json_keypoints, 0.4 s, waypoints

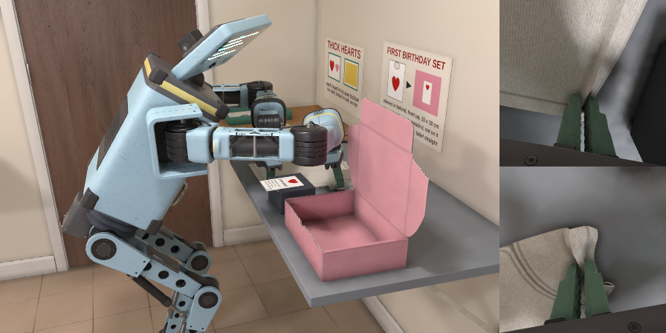R 583 -162 16, 23 -15 -96, -51 -86 1, 6. L 362 -108 14, 1 0 -100, 0 -100 0, 6. Base. Camera -31 -1507 672, 21 90 -37, 97 -24 -4
{"right": {"points": [555.2, -144.7, 132.0, 589.3, -150.8, 16.3, 576.0, -173.5, 16.6]}, "left": {"points": [360.4, -107.6, 134.3, 361.8, -121.0, 14.4, 361.8, -95.3, 14.3]}, "base": [0.0, 0.0, 0.000]}

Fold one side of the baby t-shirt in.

{"right": {"points": [557.3, -141.1, 130.1, 591.4, -147.1, 14.5, 578.0, -170.0, 14.7]}, "left": {"points": [361.2, -103.0, 132.4, 362.6, -116.6, 12.5, 362.6, -90.7, 12.3]}, "base": [-0.1, 0.1, 0.000]}
